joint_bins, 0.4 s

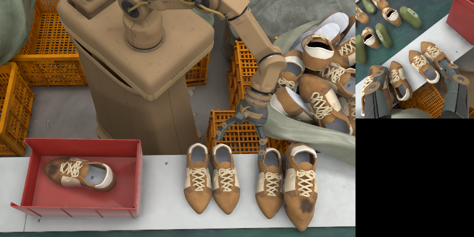R joints -11 48 85 144 -60 55, 473 -61 1005, 24 -58 -77, -97 -19 -16, 103, tips 0 -59 122, 10 58 123, -10 58 123. Torso joints 530. Camera 600 -426 1879, -30 32 -90, 72 70 0

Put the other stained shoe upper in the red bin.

108 148 94 113 149 97 248 128 128 128 128 128 128 128 128 128 128
